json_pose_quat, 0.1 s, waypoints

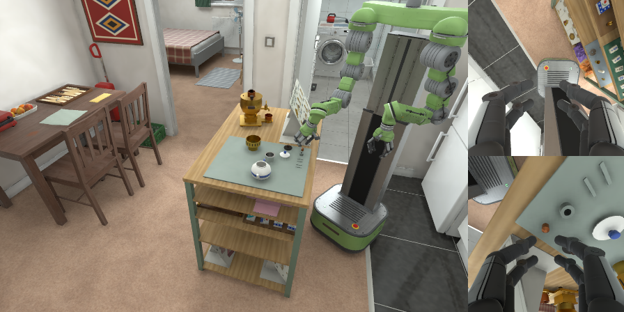R 444 -214 921, -7 -34 -94, 98 -22 0, 28, tips 19 -22 147, 18 22 146, -18 22 147, -18 -22 147. L 238 133 935, 0 0 -100, 0 -100 0, 40, tips 18 28 146, 18 -28 146, -18 -28 146, -18 28 146. Base. Camera 1596 585 1794, -51 -63 -58, -77 63 -2
{"right": {"position": [0.444, -0.214, 0.921], "rotation": [0.110, 0.768, 0.616, -0.135], "gripper": 0.028, "thumb": [0.019, -0.022, 0.147], "index": [0.018, 0.022, 0.146], "middle": [-0.018, 0.022, 0.147], "ring": [-0.018, -0.022, 0.147]}, "left": {"position": [0.238, 0.133, 0.935], "rotation": [0.000, 1.000, 0.000, -0.001], "gripper": 0.040, "thumb": [0.018, 0.028, 0.146], "index": [0.018, -0.028, 0.146], "middle": [-0.018, -0.028, 0.146], "ring": [-0.018, 0.028, 0.146]}, "base": [0.000, 0.000, 0.000]}

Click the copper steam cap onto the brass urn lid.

{"right": {"position": [0.444, -0.215, 0.922], "rotation": [0.108, 0.767, 0.618, -0.135]}, "left": {"position": [0.237, 0.133, 0.935], "rotation": [-0.003, 1.000, 0.000, 0.002], "index": [0.018, -0.028, 0.147], "middle": [-0.018, -0.028, 0.147], "ring": [-0.018, 0.028, 0.147]}}
